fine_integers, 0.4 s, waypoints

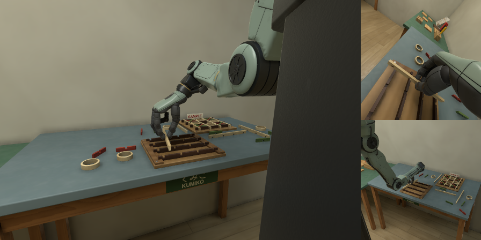R 468 325 76, 0 3 -100, -40 92 2, 5, tips 20 44 148, 30 68 149, 8 67 150, -13 50 71. Base. Camera -163 153 278, 96 18 -22, 18 -98 0
46830,32453,7581,-6343,30740,401,464,1978,4364,14834,3045,6785,14944,837,6690,14987,-1323,4964,7143,0,0,0

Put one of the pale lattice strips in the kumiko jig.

49472,30780,5860,-8876,30144,322,0,2078,4764,14734,3078,6621,14926,737,6290,14787,-1321,4967,7133,-2,0,-1
